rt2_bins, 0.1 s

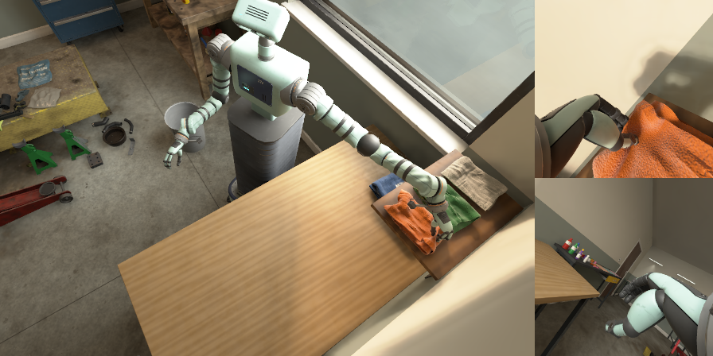R 485 -163 173, 57 26 -78, 81 0 59, 42, tips 13 12 105, 18 67 105, 4 67 105. L 142 918 339, 13 27 -95, -40 -86 -30, 7, tips 13 -25 105, 18 -51 108, 4 -39 98. Base. Camera 788 598 1342, -39 -28 -88, -61 79 3

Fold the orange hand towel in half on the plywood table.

0 128 128 128 128 128 128 120 128 128 128 128 128 128 128 128 128 129 131 125 130 127 131 255 128 128 128 128 128 128 128 128 128 128 128 128
